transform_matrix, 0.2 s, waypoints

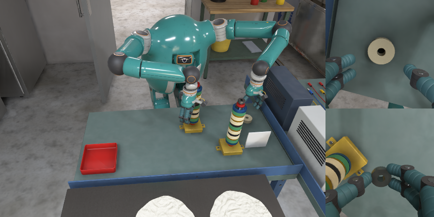R 485 -140 144, -1 0 -100, 65 -76 0, 19, tips 0 -18 145, 12 18 147, -12 19 147. L 460 228 84, 0 0 -100, 2 -100 0, 68, tips 0 43 145, 12 -42 147, -12 -42 147. Base. Camera 1254 -534 913, -73 26 -64, 34 94 -1
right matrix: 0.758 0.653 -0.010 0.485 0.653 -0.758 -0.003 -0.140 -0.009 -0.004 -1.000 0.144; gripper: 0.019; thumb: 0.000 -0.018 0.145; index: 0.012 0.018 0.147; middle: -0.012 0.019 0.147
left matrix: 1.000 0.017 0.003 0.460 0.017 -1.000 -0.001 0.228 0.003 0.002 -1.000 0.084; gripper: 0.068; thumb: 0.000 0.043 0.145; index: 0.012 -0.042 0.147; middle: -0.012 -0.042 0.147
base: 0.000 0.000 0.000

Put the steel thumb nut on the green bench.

right matrix: 0.976 0.219 -0.003 0.495 0.219 -0.976 -0.005 -0.149 -0.004 0.004 -1.000 0.092; gripper: 0.005; thumb: 0.000 0.001 0.136; index: 0.012 0.000 0.140; middle: -0.012 0.002 0.141
left matrix: 1.000 0.017 0.004 0.460 0.017 -1.000 -0.002 0.228 0.004 0.002 -1.000 0.084
